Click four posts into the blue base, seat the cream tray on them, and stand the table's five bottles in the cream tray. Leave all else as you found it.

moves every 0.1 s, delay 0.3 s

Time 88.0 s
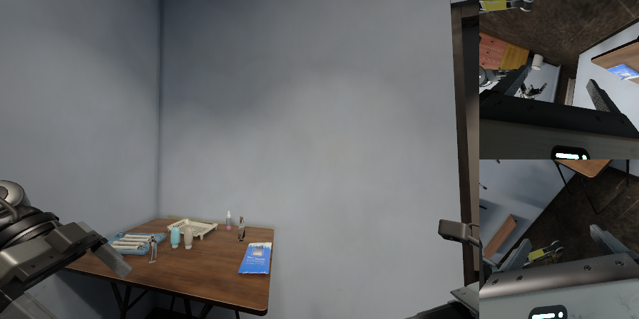C498 R551553303430562534563534570110e614571241 L445547316574567503495501600110e370536256 E517498

hold
R500498500 L500498500
R500494500e500494500 L500494500e500494500
R500488500e500487499 L500487500e500486499
R500481500e500481499 L500481500e500480500
R500477500e500477501 L500477500e500478501
R500473500e500475503 L500473500e500479503
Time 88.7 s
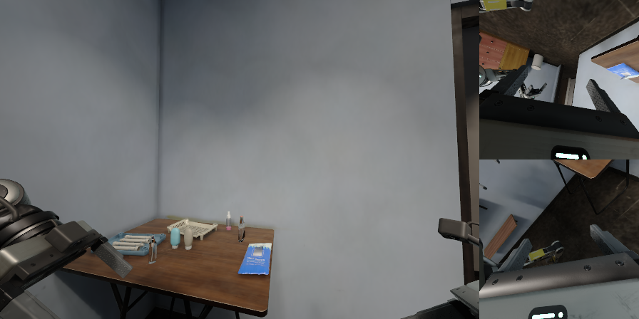C498 R551553303430562534563534570110e614571241 L445547316574567503495501600110e370536256 E517498

R500475500e500477502 L500475500e500479502
R500478500e500479500 L500479500e500479500
R500479500e500479500 L500479500e500479500
R500479500e500479500 L500478500e500479500
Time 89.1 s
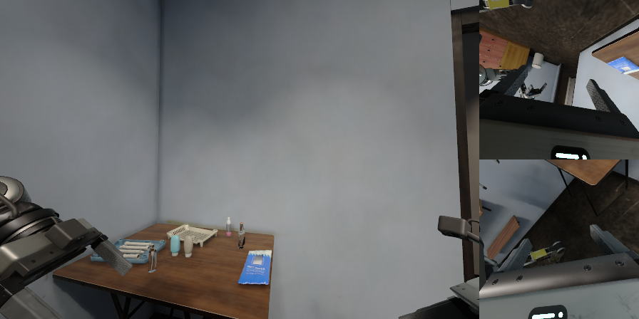C498 R551552303430563534563534570110e614570242 L445545316574567503495501600110e371536257 E517498

R500479500e500479500 L500479500e500479500
R500480500e500480499 L500480500e500479500
R500479500e500479500 L500480500e500478500
R500479500e500479500 L500479500e500479500
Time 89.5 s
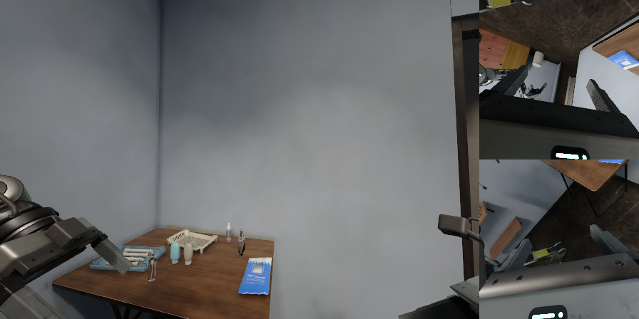C498 R551552303430563534563534570110e614570242 L445545316574567503495501600110e371536257 E517498

R500480500e500480500 L500480500e500479500
R500481500e500480499 L500481500e500479499
R500481500e500480499 L500481500e500479499
R500484500e500482497 L500484500e500479498
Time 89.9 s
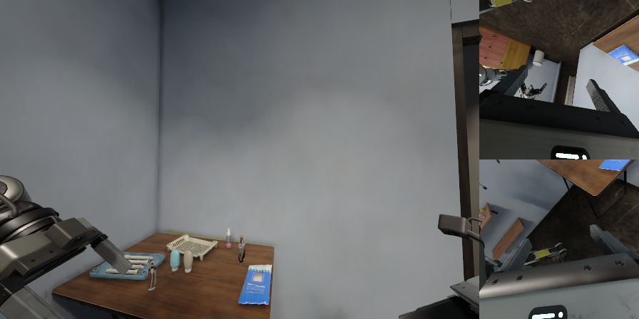C498 R551552303430562534563534570110e614570242 L445545316574567503495501600110e371536257 E517498

R500490500e500487497 L500490500e500483497
R500496500 L500495500
R500499500
hold
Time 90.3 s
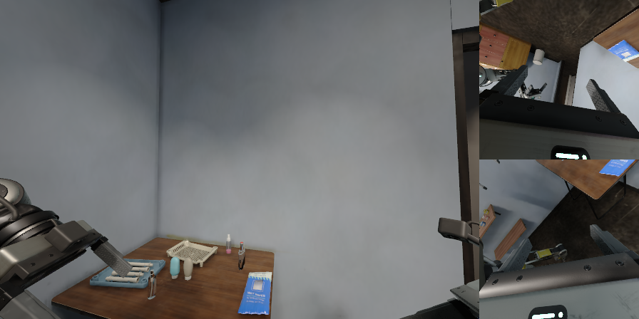C498 R551553303430562534563534570110e614571241 L445547316574567503495501600110e370536256 E517498

hold
hold
L500500500
B502500506
B504500515
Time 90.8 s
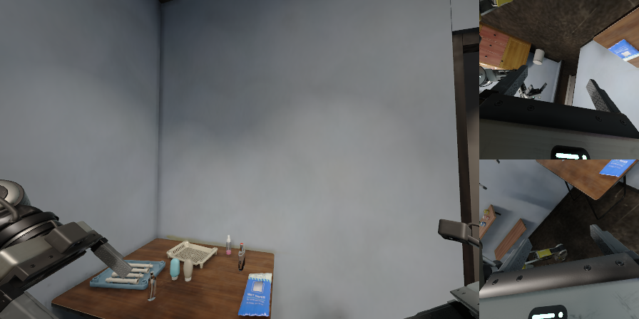C498 R551553303430562534563534570110e614571241 L445547316574567503495501600110e370536256 E517498

B508500526
B511500537
B514501547
R499500501 L499500500 B516501555
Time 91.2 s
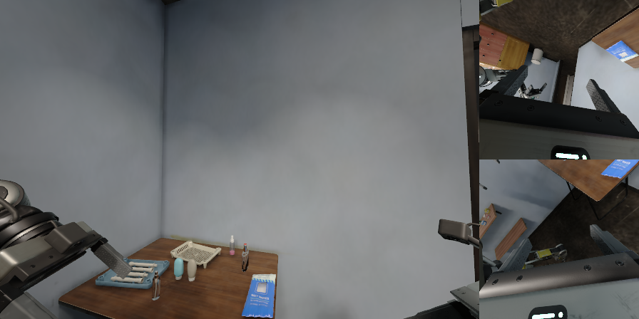C498 R551553303430562534563534570110e614571241 L445547316574567503495501600110e370536256 E517498

B518501562
B520501569
B521502573
B522502576
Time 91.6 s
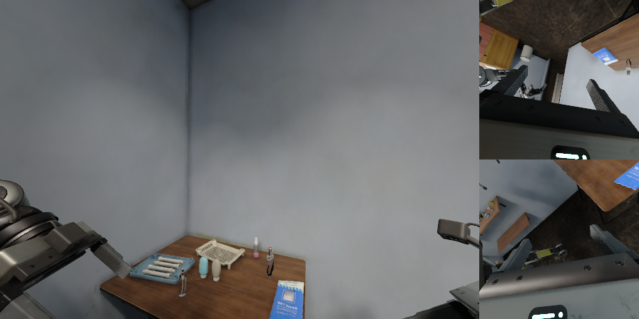C498 R551553303430562534563534570110e614571241 L445547316574567503495501600110e370536256 E517498

B523502578
B523501579
L500500500 B522501577
B521501574
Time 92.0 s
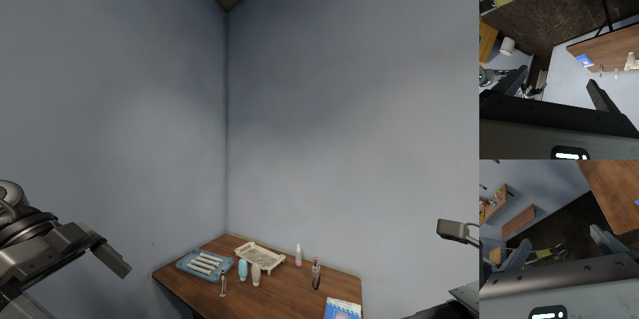C498 R551553303430562534563534570110e614571241 L445547316574567503495501600110e370536256 E517498

B520502569
B518502563
B516501556
B514500548
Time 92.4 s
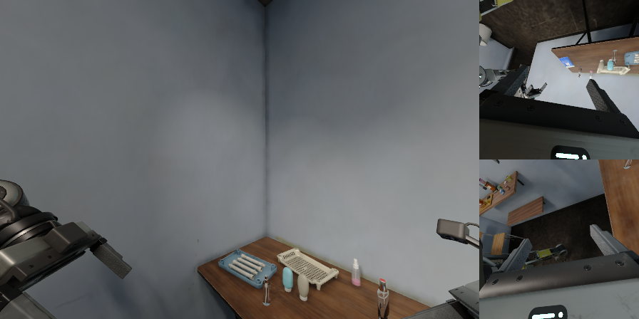C498 R551553303430562534563534570110e614571241 L445547316574567503495501600110e370536256 E517498

B511500539
L501500500 B508500528
B505500517
R501500499 L501500500 B503500507
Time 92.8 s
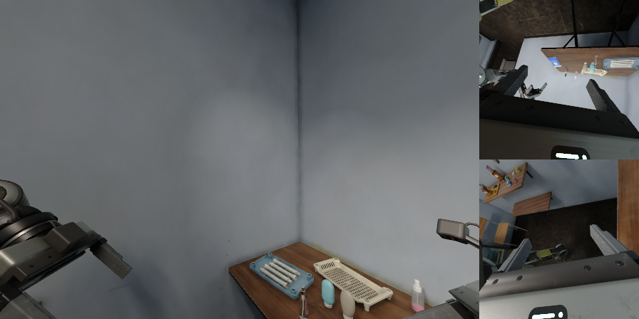C498 R551553303430563534563534570110e614571239 L445547316574567503495501600110e371536256 E517498

B505500502
B514500502
B524500505
B534500507
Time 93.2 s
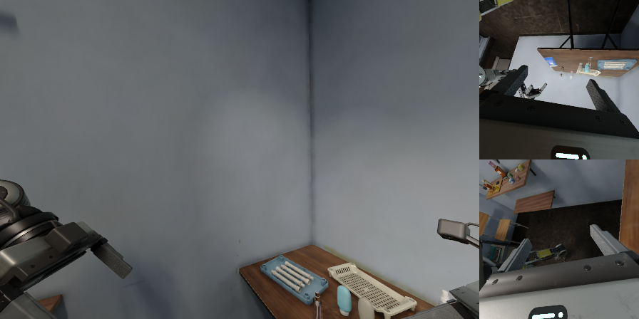C498 R551553303430562534563534570110e614571241 L445547316574567503495501600110e371536256 E517498

B543501508
B551501510
B557501511
B562500512
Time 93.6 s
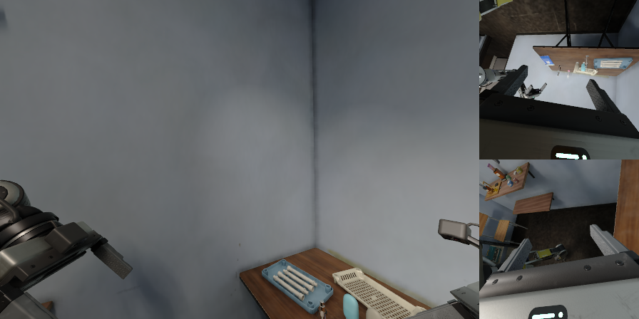C497 R551553303430562534564533570110e614571241 L445547316574567503495501600110e371536256 E517498

B565500512
B567501513
B567501513
B566501513
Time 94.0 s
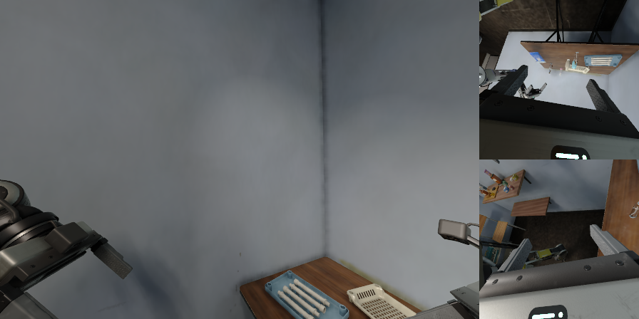C498 R551553303430562534563534570110e614571241 L445547316574567503495501600110e370536256 E517498

B564501512
B560501512
B554500511
B547500509
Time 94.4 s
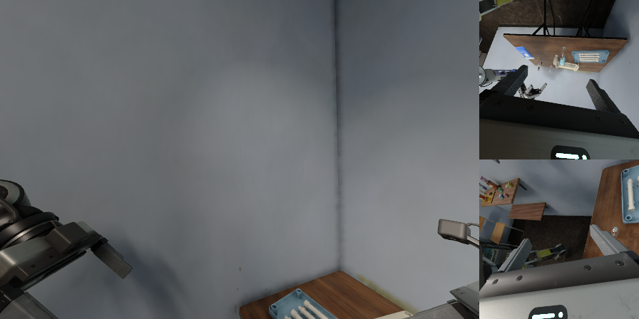C498 R551553303430562534563534570110e614571241 L445547316574567503495501600110e370536256 E517498

B539500507
B530500506
B521500504
B511500502
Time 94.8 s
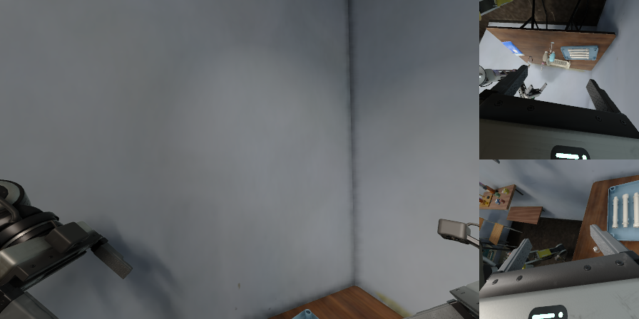C498 R551553303430562534563534570110e613571239 L445547316574567503495501600110e370536254 E517498

B503500498
B499500491
B499500480
R501500500 B500500470
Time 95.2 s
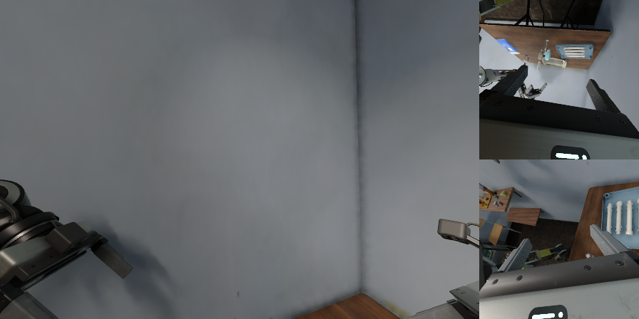C498 R551553303430562534563534570110e614571241 L445547316574567503495501600110e370536256 E517498

L501500501 B501500460
B501500451
L501500500 B501500443
R501500499 L501500500 B500500436
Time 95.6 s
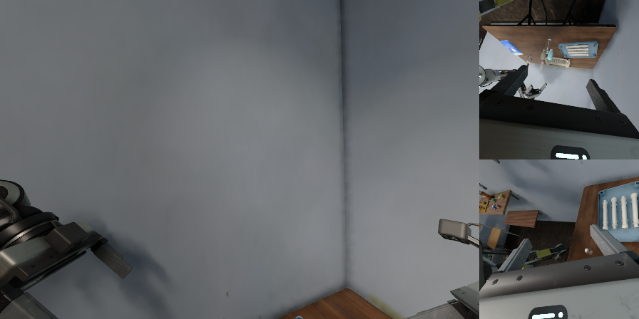C498 R551553303430562534563534570110e614571241 L445547316574567503495501600110e371536256 E517498

B500500431
B500500426
B500500423
B500500421
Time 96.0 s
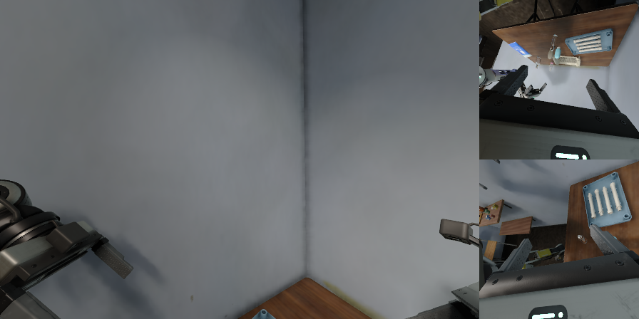C498 R552553303430562534564534570110e614571240 L446547316574567503495501600110e371536257 E517498

B500500421
B500500422
B500500425
B500500429
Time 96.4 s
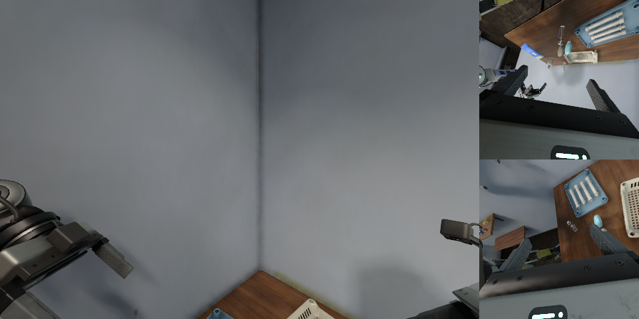C498 R552553303430562534563534570110e614571240 L446547316574567503495501600110e370536257 E517498

B500500434
B500500440
B500500447
B500500456
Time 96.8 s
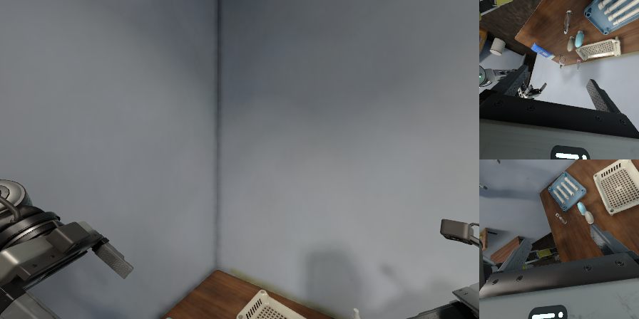C498 R552553303430562534563534570110e614571240 L446547316574567503495501600110e370536257 E517498

B500500465
R499500501 B500500475
B500500485
L499500499
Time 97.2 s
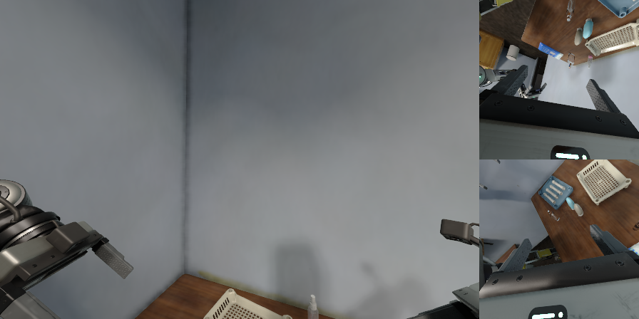C498 R552553303430562534563534570110e614571240 L446547316574567503495501600110e370536257 E517498

hold
L499500500
hold
hold
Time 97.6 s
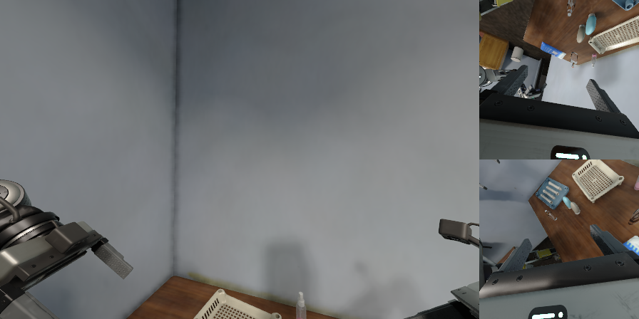C498 R551553303430562534563534570110e614571241 L445547316574567503495501600110e370536256 E517498

hold
E505511
E518537
E534571
E548602
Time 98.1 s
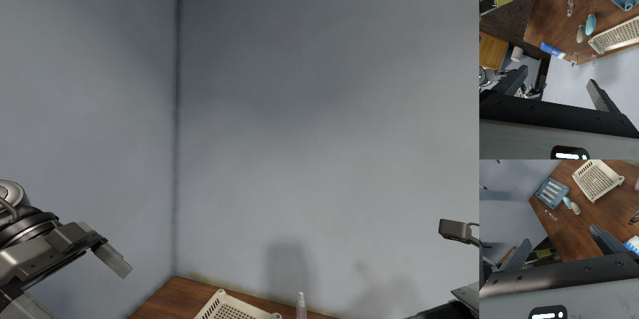C498 R552553303430562534564534569110e614571240 L446547316574567503495501600110e371536257 E518498

E557620
E558622
E551607
E537578
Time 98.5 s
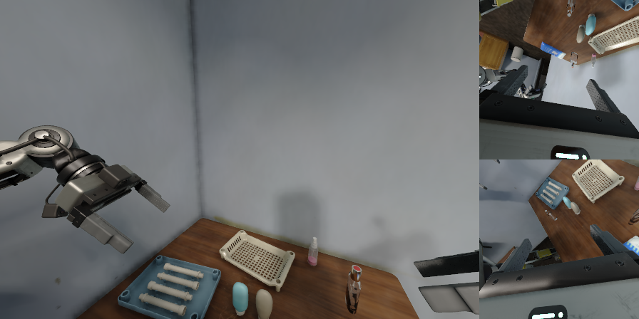C519 R564545293437562546575534557110e614563220 L462539324573567490513501599110e377528279 E528520

hold
hold
hold
hold
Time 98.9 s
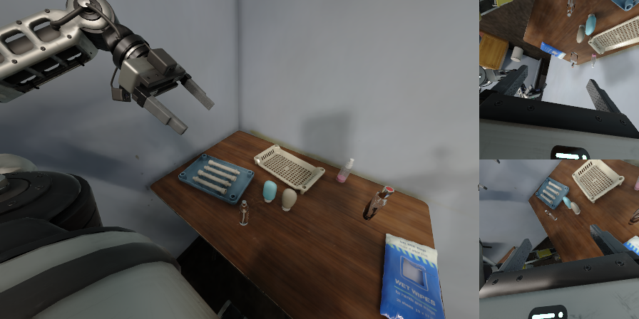C542 R574538283446562557584534543110e611556203 L479532333570567477530501595110e388521303 E538542

hold
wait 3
L503503501
L508509502499501502500
L515516504498501503500e509506518
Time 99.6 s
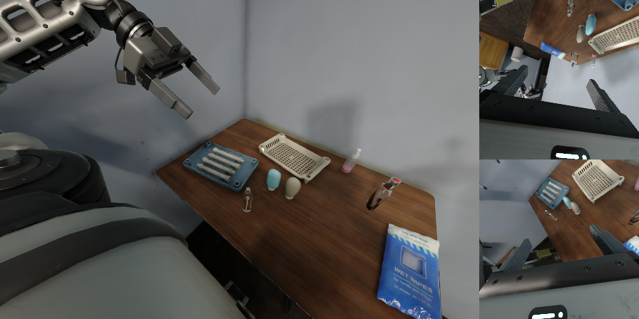C543 R575538283447562557584534542110e610556202 L480532333570567476531501595110e389520305 E539543

L522522505499501504500e513512525
L528527504499502505500
L533531501499503506500
L538534498500504507500
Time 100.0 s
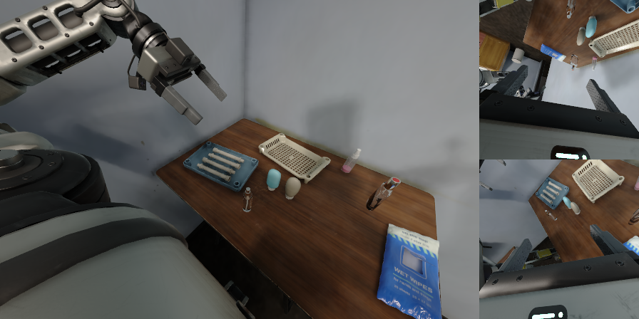C543 R575538283447562557584534542110e610556202 L487538335567570474532504594110e393523312 E539543

L541535494502505507500
Re500501500 L543534490503505506500e536512533
L542532485504505506500e536509529
L540529483505505505500e539506526
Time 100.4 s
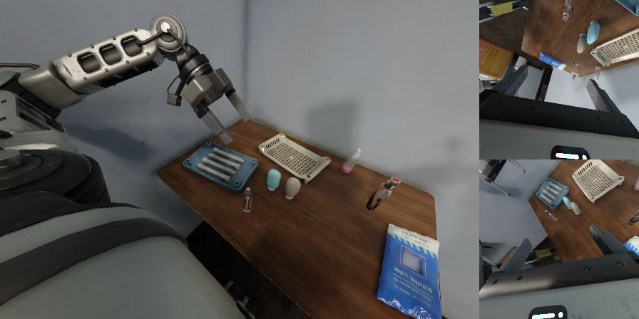C543 R575538283447563557584534542110e610556202 L503553334558576470538508592110e405529327 E539543

L537526481505506504500e538506522
L532521481506506502500e535505517
L526517482505505501500e529505512
L519513486504504501500e523501509
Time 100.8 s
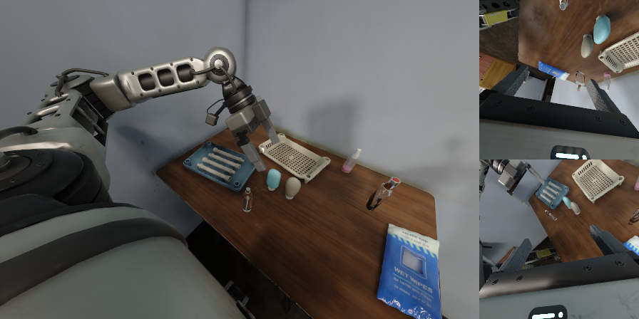C543 R575538283447563557584534542110e610556202 L520566326549582471545505589110e422532338 E539543

L513509490
L507504495501501500500
hold
hold
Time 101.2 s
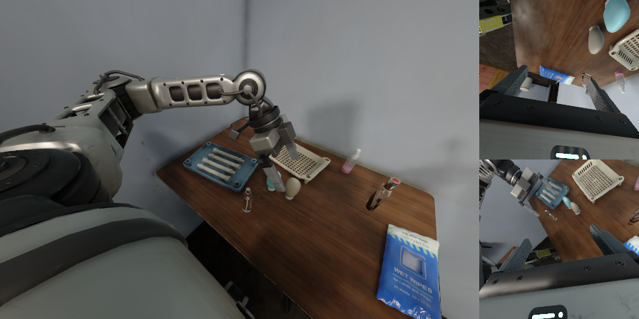C543 R575537283447563557584534542110e610555202 L529571320546585473550501586110e433533342 E539543

hold
hold
L492503513500500500493
L484507526500500500472
L478510536
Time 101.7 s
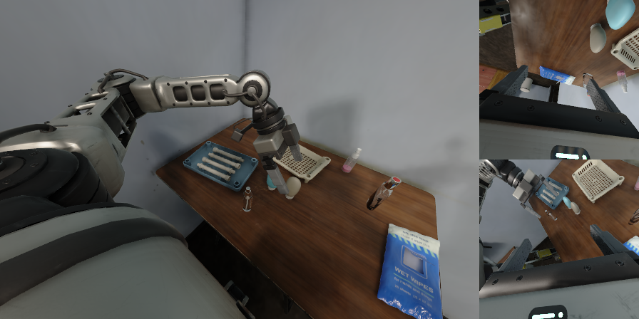C543 R575537283447562557584534542110e610555202 L530572319546585473551500586110e433533342 E539543

L475512542500500500460
L474515545501500500460
L474517545501500500462
L474518544
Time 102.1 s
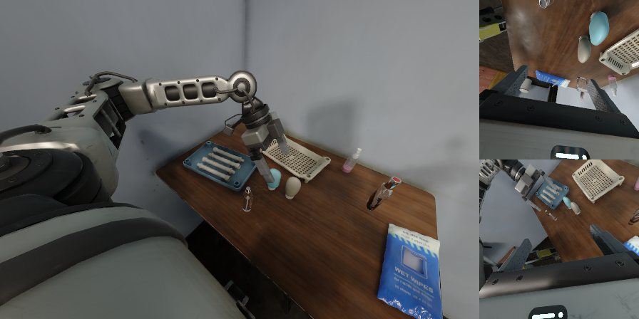C543 R575537283447562557584534542110e610555202 L521576334546585473551500586083e425534339 E539543

L474519543500500501470
L475521542
L475523542500500500497
L475524542e505503502
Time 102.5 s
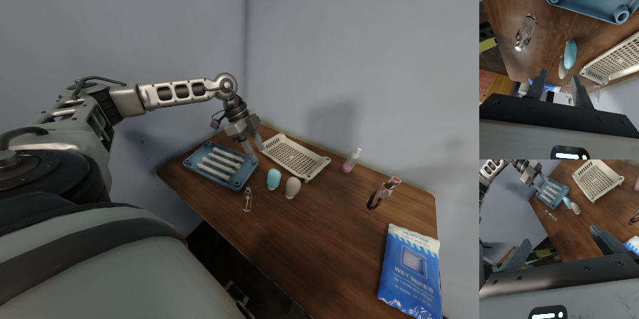C543 R575537283447562557584534542110e610555202 L510583353546585473551500586031e420536337 E539543

L476524542501500500500
L477526541
L477527539
L480524534
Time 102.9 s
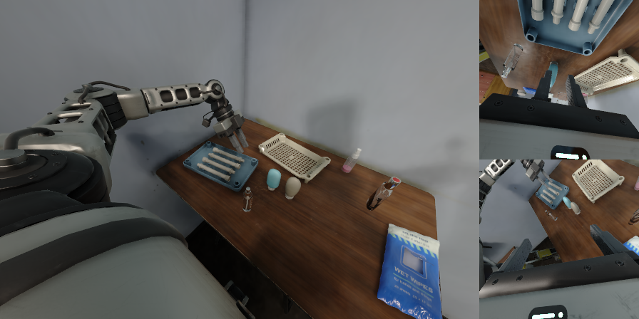C543 R575538283447562557584534542110e610556202 L500594372546585473551500586028e423538338 E539543

L484519526
L491510515
L497503506
hold
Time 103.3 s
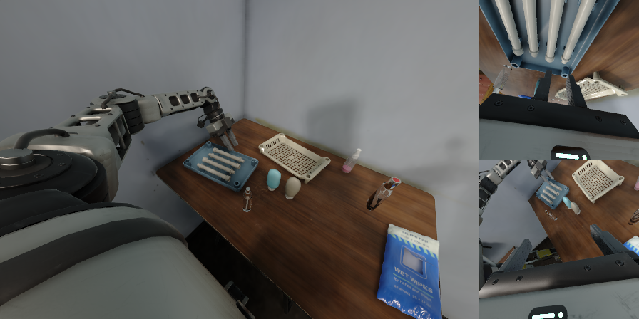C543 R575538283447562557584534542110e610556202 L491604387546584473551500586028e431543340 E539543

hold
L498507503
L494515506500499501500
L493522507
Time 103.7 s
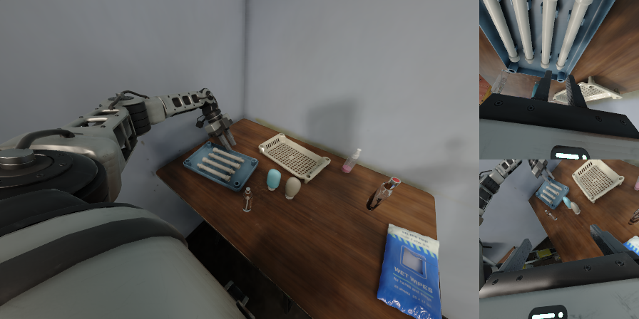C543 R575538283447562557584534542110e610556202 L490605388546585473551500586028e432543341 E539543

L493526506
L495527504
L495524503
L497517502
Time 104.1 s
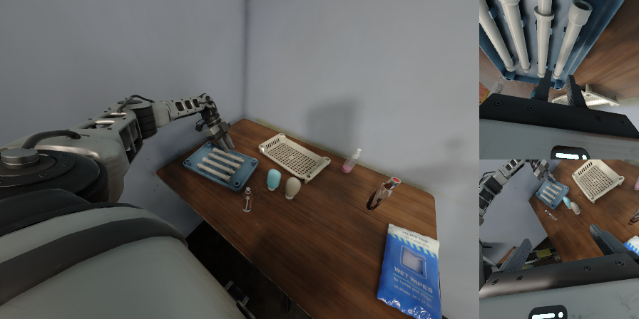C543 R575538283447562557584534542110e610556202 L487614391545585473550500586028e437547341 E539543

L498511502
L499505501
L499503500
hold
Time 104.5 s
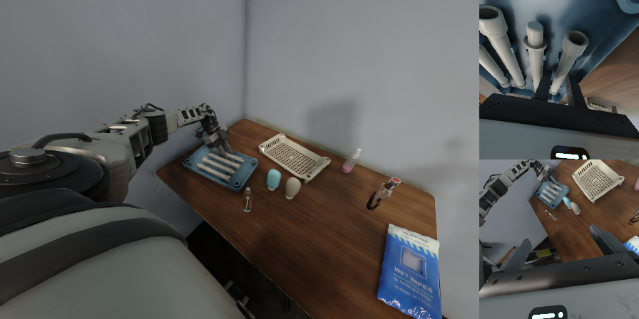C543 R575538283447562557584534542110e610556202 L486622392546585473550500586028e442551341 E539543

L499503500500500501472
hold
hold
hold
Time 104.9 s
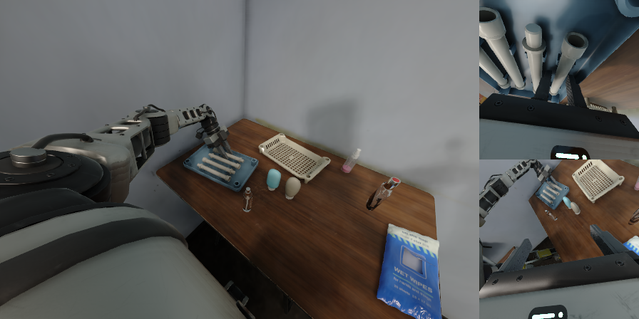C543 R575538283447562557584534542110e610556202 L486622392546585473550500586016e442551341 E539543

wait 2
L500492500
L500480500
L498468501502500502500
L497465502503501504500
L494472504505501507500
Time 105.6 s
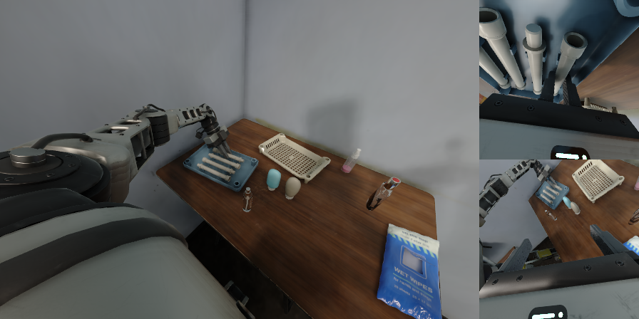C543 R575538283447562557584534542110e610556202 L486619392545585473550500586016e439549341 E539543

L492481506508501511500
L490487507509501514500
L489490508510502515500
L488492508510502515500
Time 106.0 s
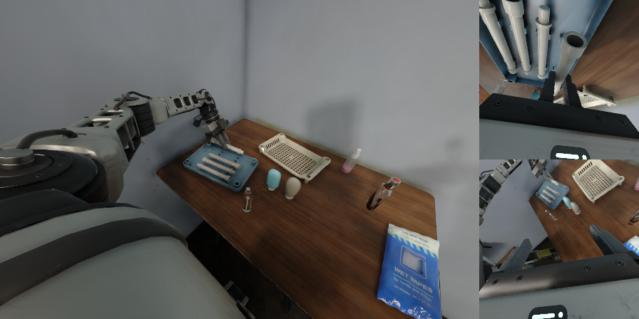C543 R575538283447562557584534542110e610556202 L484607393537590479551499586016e432542341 E539543

L489491508511502515500
L489491508511501515500
L488491509510501515500
L488490509510502515500
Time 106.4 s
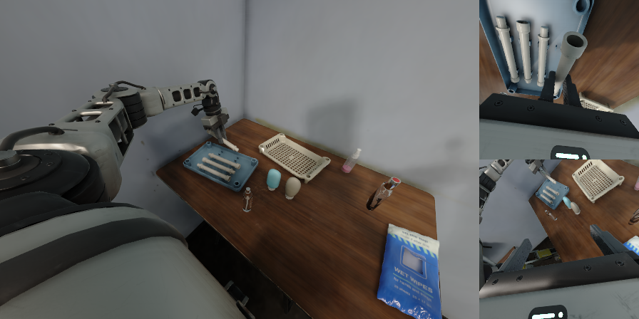C543 R575538283447562557584534542110e610556202 L479602396516598493554498584016e431537341 E539543

L489490508510502515500e500491500
L489491508511501515500e503492502
L489492508511501515500
L489493508510502515500
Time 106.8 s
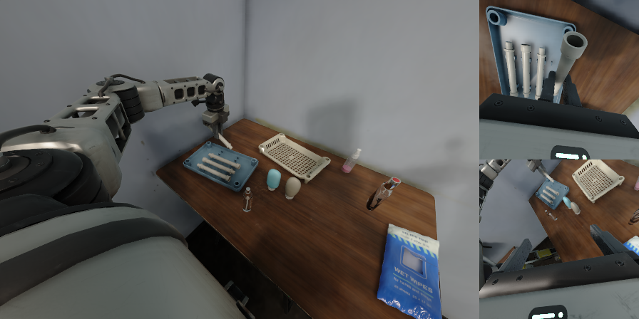C543 R575538283447562557584534542110e610556202 L474598400493599509557496582016e431534341 E539543

L489494508510502515500
L490494508511502515500
L489496508511501515500
L489497508510501515500
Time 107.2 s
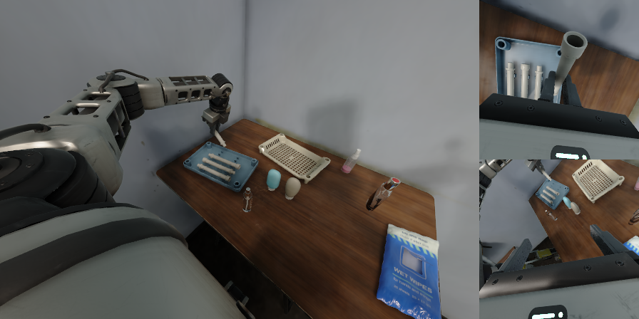C543 R575538283447562557584534542110e610556202 L469595404472593525559496580016e432533342 E539543

L490498508510502515500
L490498508510502515500
L490499507511501515500
L490500507510501514500
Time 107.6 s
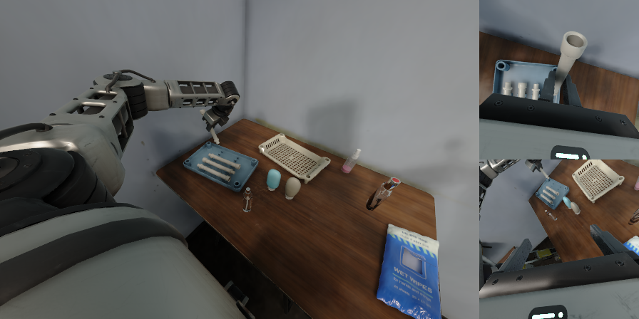C543 R575538283447562557584534542110e610556202 L464593408453579540562497578016e435533343 E539543

L492501506509502513500
L494504504506501509500
L497507503504501505500
L499505502
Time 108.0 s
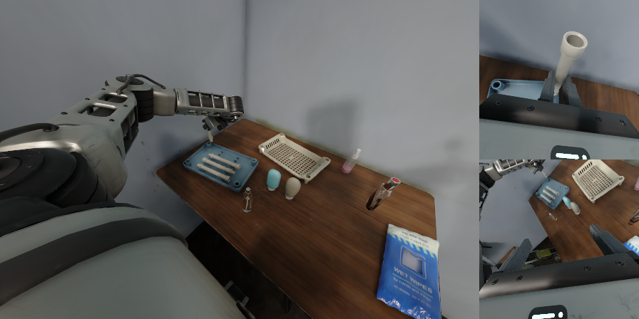C543 R575538283447562557584534542110e610556202 L460592411439560552564498577016e439535344 E539543

hold
hold
L500503499
L500506499499499500500
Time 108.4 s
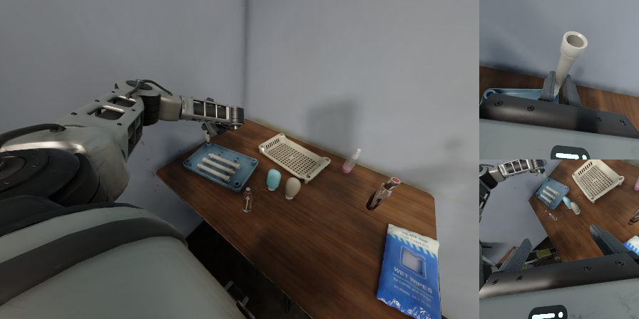C543 R575538283447562557584534542110e610556202 L459594412436552556565499576016e440537344 E539543

L500509499
L501510499
L500509499
L500507500
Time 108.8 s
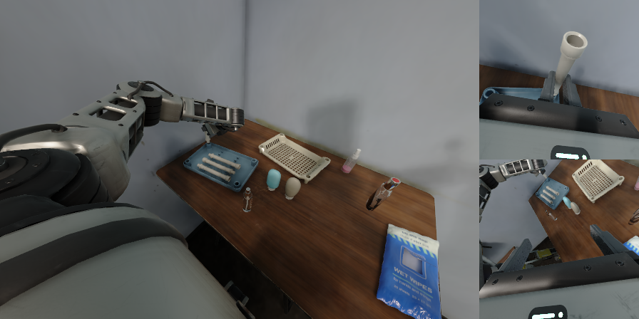C543 R575538283447562557584534542110e610556202 L459597412435553555565499576016e441538344 E539543

L500504500
hold
hold
L500503500
